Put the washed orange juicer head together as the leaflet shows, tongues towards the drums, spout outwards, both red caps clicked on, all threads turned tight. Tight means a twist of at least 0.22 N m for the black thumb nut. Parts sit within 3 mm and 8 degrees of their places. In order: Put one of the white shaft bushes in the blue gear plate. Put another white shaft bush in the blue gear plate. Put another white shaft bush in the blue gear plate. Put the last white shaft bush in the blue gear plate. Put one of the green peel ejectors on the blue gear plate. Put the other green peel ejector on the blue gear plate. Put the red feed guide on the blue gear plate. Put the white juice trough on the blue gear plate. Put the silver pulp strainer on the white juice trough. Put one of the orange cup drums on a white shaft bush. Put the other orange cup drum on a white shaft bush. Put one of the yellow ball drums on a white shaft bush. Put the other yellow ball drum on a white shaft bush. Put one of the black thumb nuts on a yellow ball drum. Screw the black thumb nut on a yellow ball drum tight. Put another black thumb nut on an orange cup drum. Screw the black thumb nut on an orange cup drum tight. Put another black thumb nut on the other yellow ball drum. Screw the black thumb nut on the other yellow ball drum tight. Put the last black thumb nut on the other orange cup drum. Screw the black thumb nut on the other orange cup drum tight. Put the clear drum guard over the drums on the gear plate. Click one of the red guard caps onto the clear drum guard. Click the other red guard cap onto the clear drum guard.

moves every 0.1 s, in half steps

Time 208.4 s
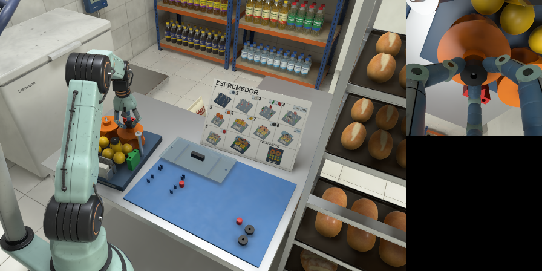C541 R421720518500600500411500545026t500480645i517510646m481511646e423614442

R500502502500604500500
R500502502500604500500
R500502502500604500500
R500502502500606500500
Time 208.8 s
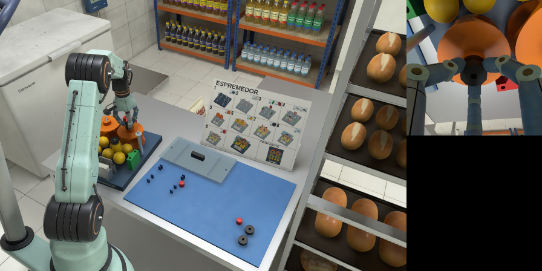C541 R421720518501600500469500595026t500480645i517510646m481511646e423615443

R500502502500606500500
R502502502500606500500
R502502502500606500500t499518490i475489485m526484483
R502502502502606500500t499514493i480492489m521487487
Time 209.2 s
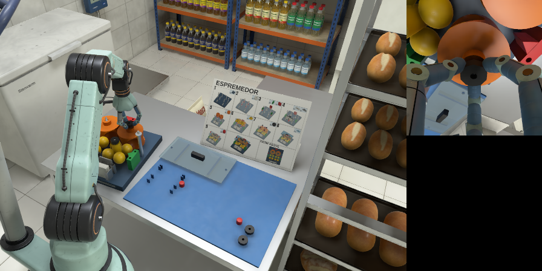C541 R421720519501600499548500588026t500479645i517510646m481511646e423615443

R502502500502606500500t499511495i484494492m518489490
R502502500500606502500t499510496i486495494m516490492
R502502500500604502500t499509496i487496494m515491492
R502502500500604500500i487496495
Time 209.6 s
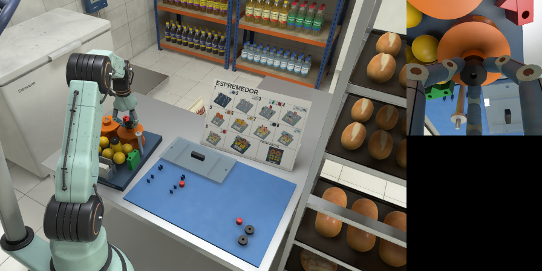C541 R421720519500600499596500527027t500479645i518511646m481511646e423615443

R500502500500604500500t499508496i488496495m514491493
R500502500500606500500
R502502500500604500500
R500502500500606500500t499509496i487495494m517490491
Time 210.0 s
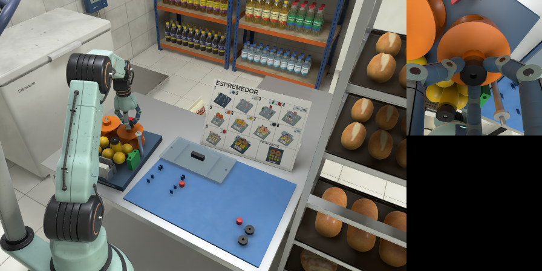C541 R421720519500600499586500449027t500479645i518511646m481511646e423615443

R500502500500606500500t499511495i485495493m518489490
R500502500500604500500t499511496i484494493m519489490
R500502500500598500500t499512496
R500502500500562500500t499512495m518489490
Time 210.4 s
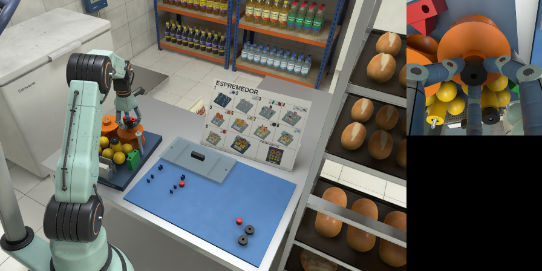C541 R422720519500600499530500405027t500479646i518511646m481511646e424615443

R500502500500524500500t499511495m517489491
Rt499510496i486495494m516490492
Rt499509497i487495495m515491493
Rt499506498i491497497m511493495
Rt500502499i497499499m504498499
Rt500499500i501500500m499500500
Rt500497500i502501500m498501500
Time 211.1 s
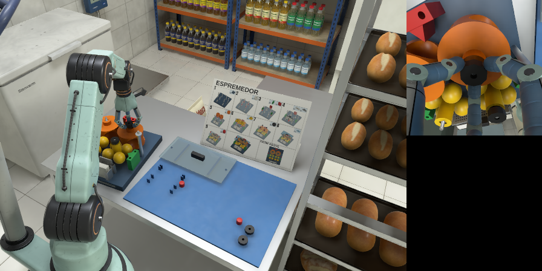C541 R422720519500600500525500403030t500477646i519511646m479512646e424615443

Rt500497500i503502500m497502500
hold
Ri503502500
Rt500498500
R500500500500492500500i502501500m499500500
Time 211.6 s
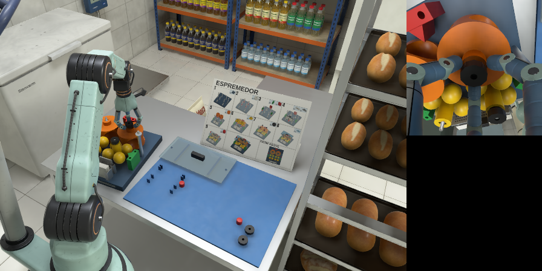C541 R422720519500600499526500403036t500475646i523513646m477514646e424615443

R500500500500452500500t500498500
R498498500500412500500
R498498500500394500500
R500498500502392500500
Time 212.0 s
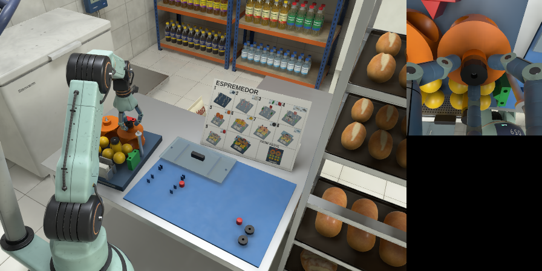C541 R421720519500600499573500432039t500473646i524514646m476513646e423615443

R500498500502392500500
R500498500500392500500
R500500502500392500500
R500500502500392500500
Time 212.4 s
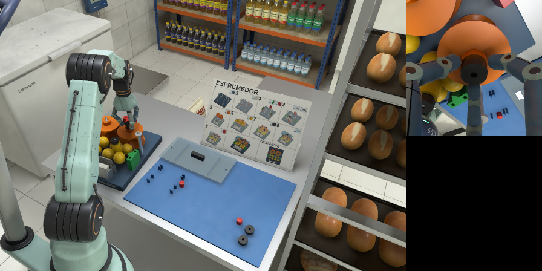C541 R421720519500600500600500508039t500473646i524514646m476513646e423615443

R500500500500390500500
R500500500500392500500t500499501
R500500500500392500500
R500500500500390500500
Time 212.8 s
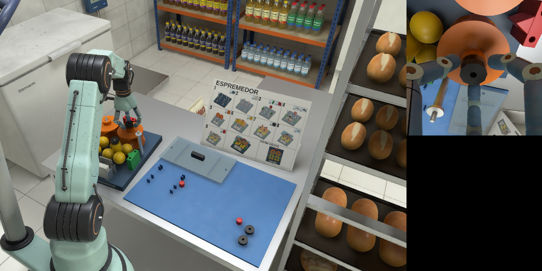C541 R421720519500600500562500579039t500472647i524514646m476513646e423615443

R500500500500390500500
R500500500500392500500
R500500500500390498500
R500500500500390498500
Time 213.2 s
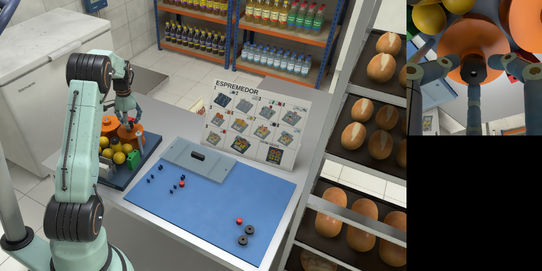C541 R421720519500600500482500598040t500472647i524514646m476513646e423615443

R500500500500392500500
R500500500500390500500
R500500500500390500500
R500500500500390500500
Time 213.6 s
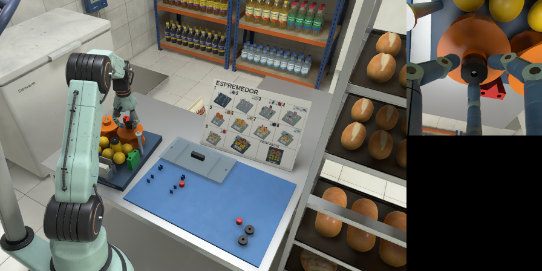C541 R421720519500600500416500554040t500472647i524514646m476513646e423615443

R500500500500390500500
R500500500500392498500
R500500500500390498500
R500500500500390500500
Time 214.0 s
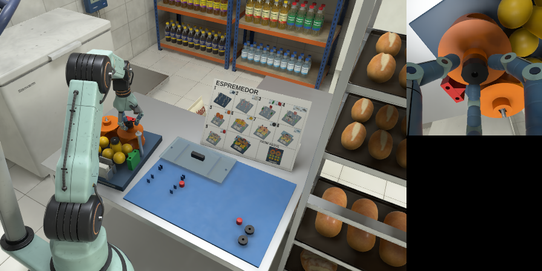C541 R421720519500600500404500473040t500472647i524514646m476513646e423615443

R500500500500392500500
R500500500500392500500t500506500i496498500m504498500
R500500500500392500500
R500500500500398498500i496498500m504498500
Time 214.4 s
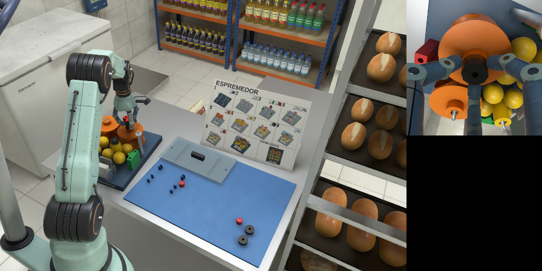C541 R421720519500600500455500411033t500476647i521513646m479512646e423615443

R500500500500438498500t500504499i496497499m504498499
R500500500500488500500t500509496i490494495m511494495
R500500500500542500500t500511495i487492494m514493494
R500500500500586500500t500508496i490493495m511494495
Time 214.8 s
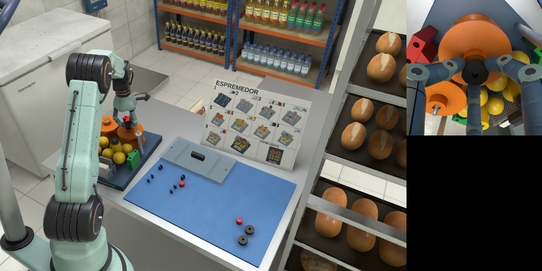C541 R421720519500600500467500406027t500479646i519511646m481511646e423615443

R500500500500606500500
R500498500500610500500t500508497i489494495
R500498500500608500500t500509497i488494495
R500500500500608500500t500510496i487494494m511493494
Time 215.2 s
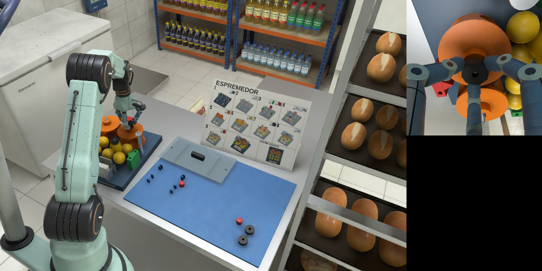C541 R421720519500600500408500460027t500479646i520511646m482510646e423615443

R500500500500608500500m511494495
R500498500500608500500t500509496i488495495m510494495
R500498500502610500500t500508497m509495496
R500500500502610500500
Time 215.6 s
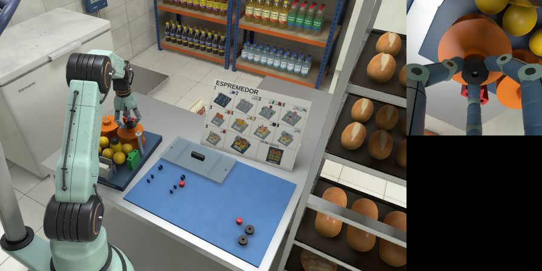C541 R421720519500600500409500541027t500479646i520511646m482510646e423615443

R498500500500608500500
R498500500500610502500i489496496
R500500502500610502500t500508497m509495496
R500500502500612500500t500507497i490496496m508496496
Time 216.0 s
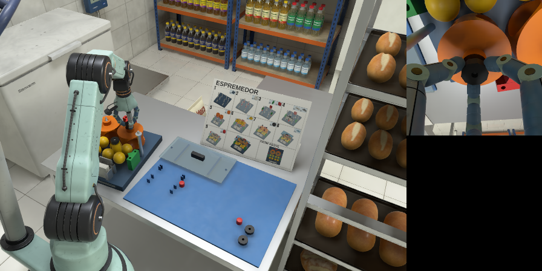C541 R421720519500600499469500595027t500478646i519511646m481510646e423615443

R498500502500608500500i491496496m508496497
R500500502502610500500i491497496m508497497
R500500502502610500500
R500500502500610500500t500508497i491496496m509497496
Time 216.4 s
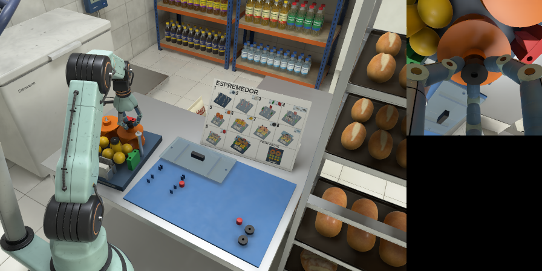C541 R421720519500600500549500587028t500478646i519511646m481510646e423615443

R500500502500610500500i490496496m510496496
R500500502500610500500t500509497
R500500502500608500500
R500500502502606500500t500508497
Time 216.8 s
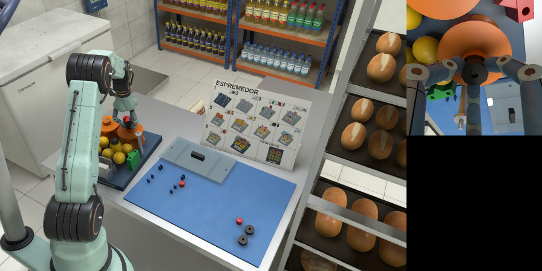C541 R421720519500600499598500522027t500479646i519511646m481510646e423615443

R502500502502608500500
R502500502500610500500t500506498i492496497m509497497
R502500502500610500500i493496497m508497497
R502500500500608500500t500504498i495497498m506498498
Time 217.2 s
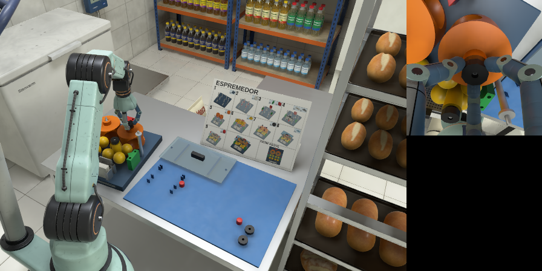C541 R421720519500600500582500443028t500479646i519512646m481511646e423615443

R502500500500608500500t500501499i498499499m502499499
R502500500500604500500t500499500i501501500m499500500
R500500500500562500500t500497500i502502500m497501500
R500500500500522500500t500496500i503502500m496502500
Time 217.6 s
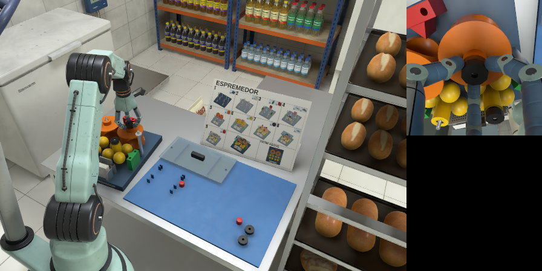C541 R421720519500600500528500404032t500476647i520512646m479511647e423615443

Ri503502500
Rt500497500i502501500
Rm499501500
Ri501500500
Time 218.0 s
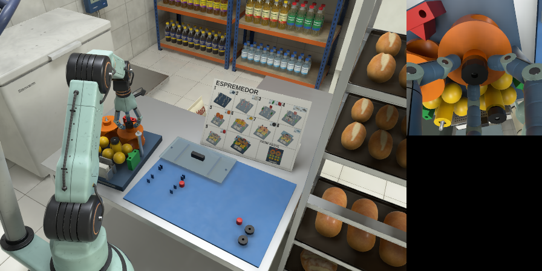C541 R421720519500600500527500404039t500472646i523514646m476513647e423615443

R500500500500492500500m500501500
R500500500500454500500
R500500500500414498500
R500500500500396498500
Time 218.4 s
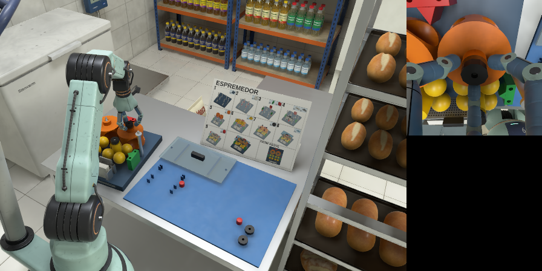C541 R421720519500600500565500424039t500472646i524514646m476514647e423615443

R500500500500390500500i501500500
R500500500500390500500
R502500500500392500500
R500500500500392500500
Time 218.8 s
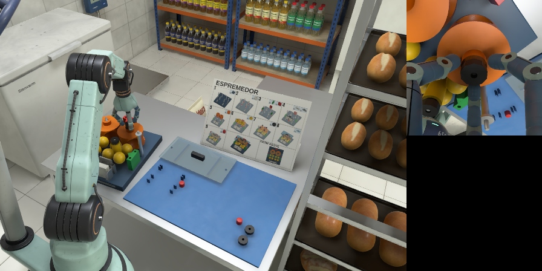C541 R421720519500600500600500498040t500472646i524514646m476514647e423615443

R500500500500390500500
R500500500500392500500
R500500500498390500500
R500500500498392500500
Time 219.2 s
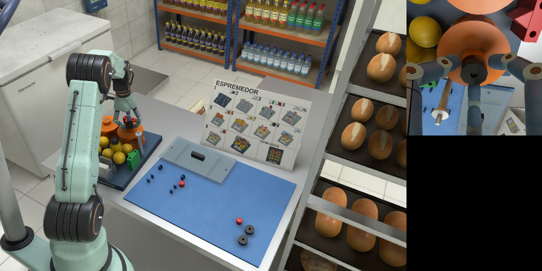C541 R421720519500600500569500573040t500472646i524514646m476514647e423615443

R500500500500392500500
R500500500500392500500
R500500500500390500500
R500500500500390500500
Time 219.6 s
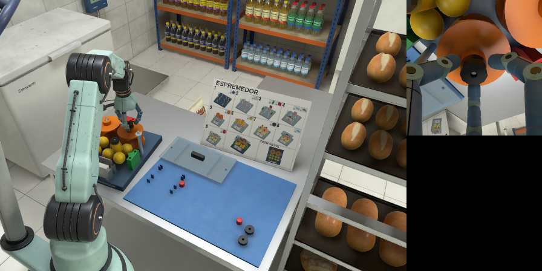C541 R421720519500600500493500600040t500472646i524514646m476514647e423615443

R500500500500392500500
R500500500500390500500
R500500500500390500500
R500500500500390500500
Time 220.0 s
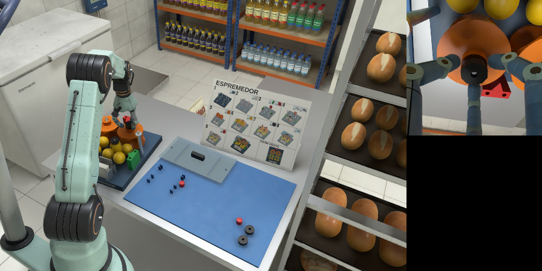C541 R421720519500600500421500562040t500472646i524514646m476514647e423615443

R500500500500390500500
R500500500500392498500
R500500500500392498500
R500500500500390500500
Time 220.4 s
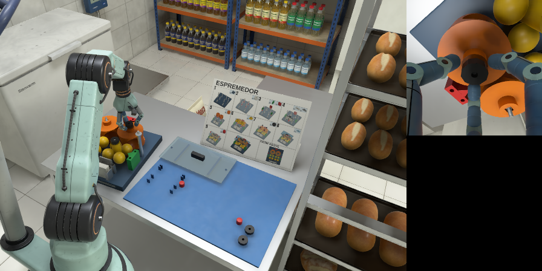C541 R421720519500600500401500484040t500472646i524514646m476514647e423615443

R500500500500390500500
R500500500500390500500
R500500500500390500500t500505500i496498500m504498500
R500500500500390500500
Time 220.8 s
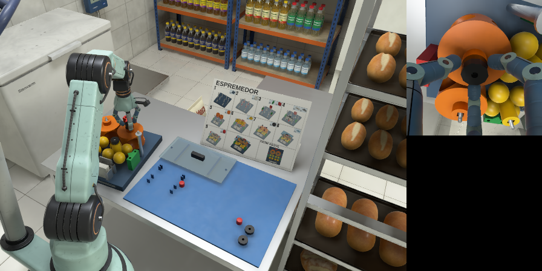C541 R421720519500600500446500416036t500475646i523513646m478513647e423615443

R500500500500398500500t500505500m504498500
R500500500500436500500t500502499i498499499m503498499
R500500500500484500500t500508497i490494496m511494495
R500500500500542500500t500514494i483490491m519490490
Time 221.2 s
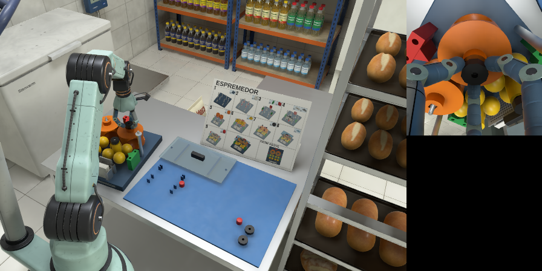C541 R421720519500600500475499403028t500479646i520511646m480511646e423615443

R500500500500588500500t500511496i486492494m515492493
R500500500500606500500m514491493
R500498500500610500500t500511495i485492493m514490492
R500498500500610500500i484492492m515490492
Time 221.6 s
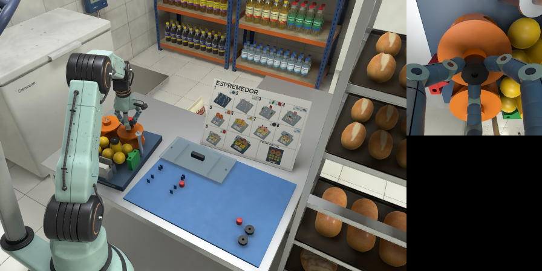C541 R421720519500600500413500450027t500479646i519511646m481511646e423615443

R500500500500610500500
R500500500500608500500i485493493
R500498500500608500500m514491493
R500498500500610500500
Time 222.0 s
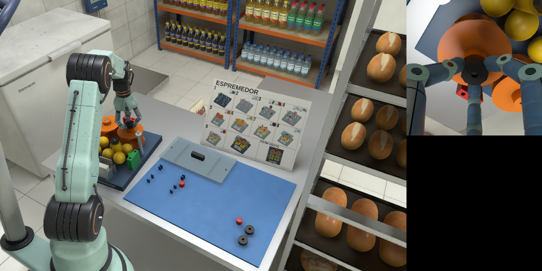C541 R421720519500600500405500530027t500479646i519511645m481511646e423615443

R500500500500610500500
R500500500500610500500
R500498500500610500500
R500500500502610500500
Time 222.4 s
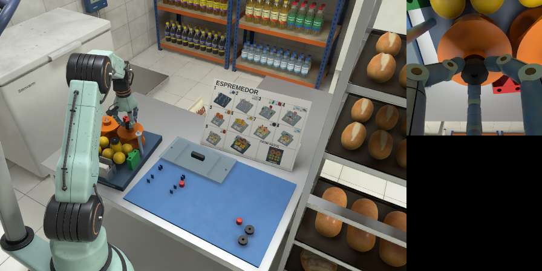C541 R421720519500600499458501591027t500479646i519511645m481511646e423615443

R500500502502608500500t500510495i486494493m513491493
R500498502500610500500
R500500502500610500500
R500500500502608500500t500513494i484493492m516490491
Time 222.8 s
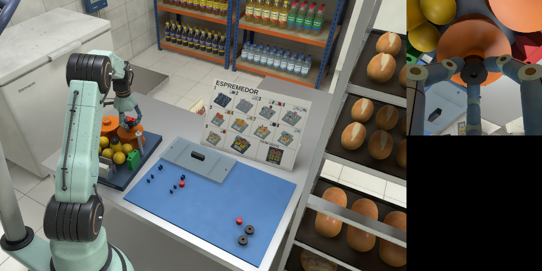C541 R421721519500600500539500592027t500478645i519510645m481510646e423615443

R500498500502608500500t500515493i482492491m518489490
R500498502500610502500t500516493i481491490m519489489
R500498502500610502500m520488489
R500498500500610500500
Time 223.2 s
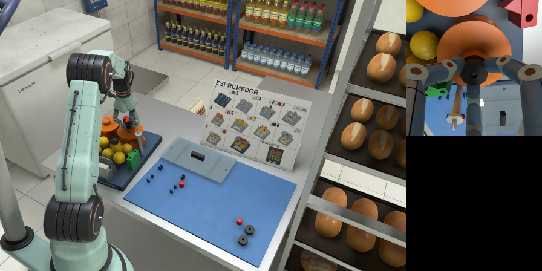C541 R421721519500600499595500532027t500479645i518511645m480510646e423615443

R500498500500610500500
R500498502500608500500t500515493i483490491m519489490
R500498502500610498500
R500498502502610498500
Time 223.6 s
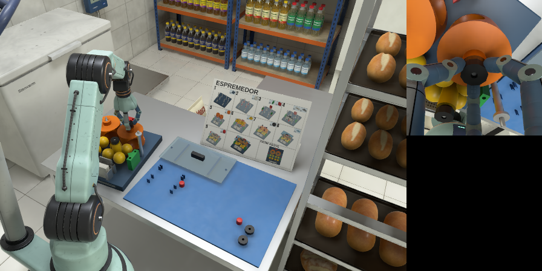C541 R421721519500600499587499451027t500479645i518511645m480510646e423615443

R500500500502608500500t500511496i487493494m514492493
R500500500500608500500t500503499i495497498m505497498
R500500502500602500500t500499500i501500500m499500500
R500500502500564500500t500497500i502502500m497501500
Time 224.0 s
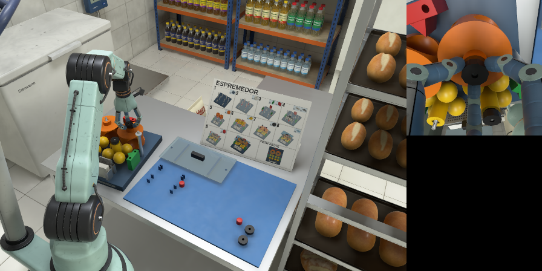C541 R421721519500600500530500405030t500478646i520512646m479512646e423615443

Rt500497500i502501500
R500500500500502500500
hold
Rt500498500i501501500m499501500
Rt500498500i502501500m499502500
R500500500500492500500t500497501i502501501
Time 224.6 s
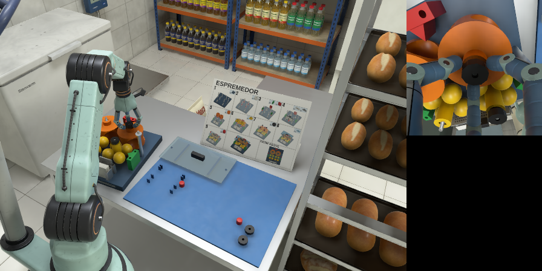C541 R421721519500600500527500404036t500474646i522513646m477512646e423615443

R500500500500454500500i502501501
R500500500500414500500
R500500500500396500500
R500500500500392500500
